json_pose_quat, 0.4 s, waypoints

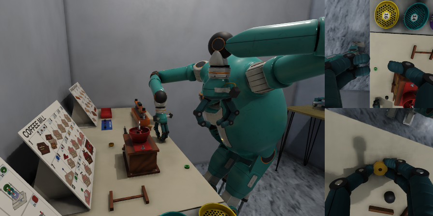R 348 -167 19, -1 3 -100, -36 93 3, 18, tips 0 -17 146, 12 18 146, -12 17 147. L 327 341 253, 0 0 -100, 100 1 0, 28, tips 0 23 129, 12 -22 130, -12 -22 130. Base. Camera 631 816 442, -28 -93 -24, -96 28 2
{"right": {"position": [0.348, -0.167, 0.019], "rotation": [0.003, 0.185, -0.983, -0.015], "gripper": 0.018, "thumb": [0.000, -0.017, 0.146], "index": [0.012, 0.018, 0.146], "middle": [-0.012, 0.017, 0.147]}, "left": {"position": [0.327, 0.341, 0.253], "rotation": [0.000, -0.705, -0.709, -0.002], "gripper": 0.028, "thumb": [0.000, 0.023, 0.129], "index": [0.012, -0.022, 0.130], "middle": [-0.012, -0.022, 0.130]}, "base": [0.000, 0.000, 0.000]}

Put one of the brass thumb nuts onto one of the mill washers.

{"right": {"position": [0.366, -0.150, 0.064], "rotation": [0.004, 0.292, -0.956, -0.015], "gripper": 0.003, "thumb": [0.000, -0.011, 0.144], "index": [0.012, 0.014, 0.145], "middle": [-0.012, 0.011, 0.145]}, "left": {"thumb": [0.000, 0.023, 0.130], "index": [0.012, -0.023, 0.130]}}
